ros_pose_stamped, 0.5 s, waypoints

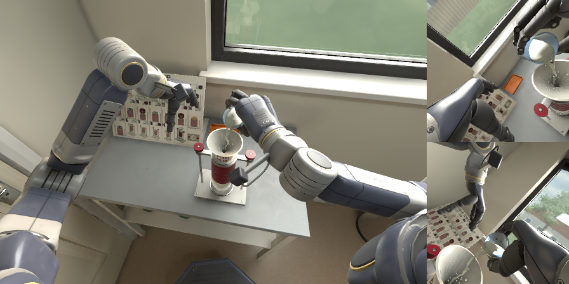R 459 -97 340, 70 13 -70, 65 29 70, 47, tips 15 16 124, 23 77 125, 6 79 126, -11 43 56, -22 42 51. L 512 44 303, 1 0 -100, -80 60 0, 96, tips 15 13 123, 21 -106 124, 4 -106 125, -13 -107 121, -28 -101 104. Base. Head -5 52. Camera 109 -7 683, 62 -5 -79, -9 -100 0
right_pose: {position: {x: 0.4588, y: -0.0972, z: 0.3400}, orientation: {x: 0.527, y: 0.757, z: 0.277, w: 0.270}}
right_gripper: {position: 0.0468}
right_thumb: {thumb_x: 0.0149, thumb_y: 0.0160, thumb_z: 0.1244}
right_index: {index_x: 0.0233, index_y: 0.0766, index_z: 0.1252}
right_middle: {middle_x: 0.0061, middle_y: 0.0790, middle_z: 0.1255}
right_ring: {ring_x: -0.0105, ring_y: 0.0428, ring_z: 0.0559}
right_little: {little_x: -0.0223, little_y: 0.0424, little_z: 0.0508}
left_pose: {position: {x: 0.5122, y: 0.0436, z: 0.3032}, orientation: {x: -0.447, y: 0.894, z: 0.000, w: 0.003}}
left_gripper: {position: 0.0960}
left_thumb: {thumb_x: 0.0150, thumb_y: 0.0127, thumb_z: 0.1228}
left_index: {index_x: 0.0213, index_y: -0.1060, index_z: 0.1241}
left_middle: {middle_x: 0.0037, middle_y: -0.1060, middle_z: 0.1253}
left_ring: {ring_x: -0.0127, ring_y: -0.1072, ring_z: 0.1214}
left_little: {little_x: -0.0277, little_y: -0.1013, little_z: 0.1039}
base: {forward: 0.0000, left: 0.0000, turn_left: 0.000}
head: {pan: -0.089, tilt: 0.900}

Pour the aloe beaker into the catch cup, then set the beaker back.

right_pose: {position: {x: 0.4545, y: -0.0940, z: 0.3392}, orientation: {x: 0.474, y: 0.747, z: 0.266, w: 0.383}}
right_gripper: {position: 0.0320}
right_thumb: {thumb_x: 0.0162, thumb_y: 0.0419, thumb_z: 0.1185}
right_index: {index_x: 0.0222, index_y: 0.0646, index_z: 0.1233}
right_middle: {middle_x: 0.0055, middle_y: 0.0662, middle_z: 0.1225}
right_ring: {ring_x: -0.0108, ring_y: 0.0430, ring_z: 0.0558}
right_little: {little_x: -0.0219, little_y: 0.0424, little_z: 0.0507}
left_pose: {position: {x: 0.5123, y: 0.0435, z: 0.3028}, orientation: {x: -0.447, y: 0.894, z: 0.000, w: 0.003}}
left_thumb: {thumb_x: 0.0153, thumb_y: 0.0128, thumb_z: 0.1226}
left_index: {index_x: 0.0213, index_y: -0.1062, index_z: 0.1244}
left_middle: {middle_x: 0.0038, middle_y: -0.1062, middle_z: 0.1253}
left_ring: {ring_x: -0.0127, ring_y: -0.1072, ring_z: 0.1215}
left_little: {little_x: -0.0282, little_y: -0.1041, little_z: 0.1025}
